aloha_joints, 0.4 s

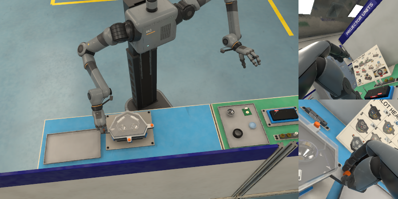R joints -40 41 18 123 29 -47 26, 372 -521 964, 11 -4 -99, 94 -33 12, 9, tips 17 35 123, 25 60 125, 6 61 124, -14 43 56. L joints 11 113 -64 113 -69 -55 172, 507 450 1107, 78 7 -62, -62 -6 -78, 96, tips 17 11 123, 29 -103 125, 6 -105 125, -13 -40 66. Torso joints 784. Base. Camera 1148 -624 2322, -50 27 -82, 50 87 -2
[0.185, 1.966, -1.111, 1.964, -1.196, -0.962, 3.008, 1.00, 0.017, 0.011, 0.123, 0.029, -0.103, 0.125, 0.006, -0.105, 0.125, -0.013, -0.040, 0.066, -0.704, 0.721, 0.310, 2.154, 0.510, -0.813, 0.449, 0.09, 0.017, 0.035, 0.123, 0.025, 0.060, 0.125, 0.006, 0.061, 0.124, -0.014, 0.043, 0.056, 0.784, 0.000, 0.000, 0.000]

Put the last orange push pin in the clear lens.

[0.184, 1.966, -1.111, 1.964, -1.196, -0.963, 3.008, 1.00, 0.017, 0.011, 0.123, 0.029, -0.104, 0.125, 0.006, -0.105, 0.125, -0.013, -0.041, 0.066, -0.702, 0.721, 0.308, 2.150, 0.511, -0.811, 0.448, 0.23, 0.017, 0.028, 0.124, 0.026, 0.067, 0.125, 0.006, 0.067, 0.124, -0.014, 0.041, 0.062, 0.784, 0.000, 0.000, 0.000]
